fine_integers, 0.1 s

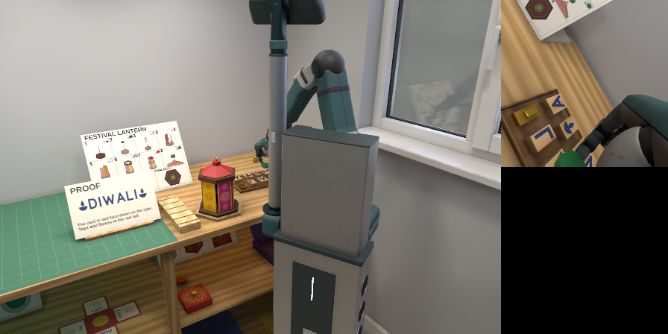R 313 430 130, 22 -1 -98, 28 96 5, 24, tips 15 15 124, 15 64 126, 7 45 63. Base. Camera -1044 -347 729, 79 49 -37, 53 -85 -1
31264,42956,12989,4160,28936,265,2396,1516,1533,12423,1539,6363,12566,677,4495,6302,0,0,0

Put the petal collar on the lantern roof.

26379,42460,14072,3029,29169,360,901,1605,2912,12217,1700,5096,12180,671,4524,6371,20,0,-1
